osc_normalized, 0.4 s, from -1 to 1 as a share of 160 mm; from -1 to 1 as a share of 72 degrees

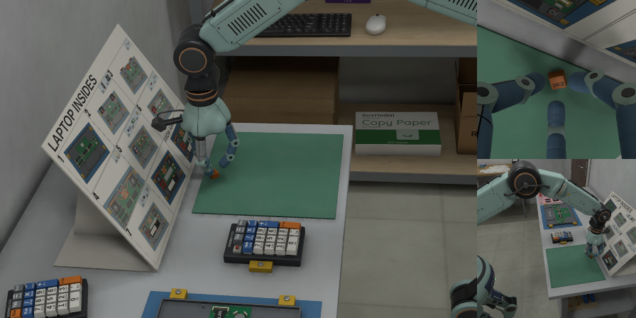R 616 17 36, -1 0 -100, -16 -99 0, 26, tips 0 -21 146, 18 11 147, -18 10 147. Base. Camera 338 1250 960, 14 -80 -59, -99 -12 -8

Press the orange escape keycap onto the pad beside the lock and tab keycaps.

[0.003, -0.002, -0.022, 0.000, 0.000, 0.000, 0.63, 0.000, 0.000, 0.000, 0.000, 0.000, 0.000, 0.000, 0.000, 0.000, 0.000, 0.000, 0.000]
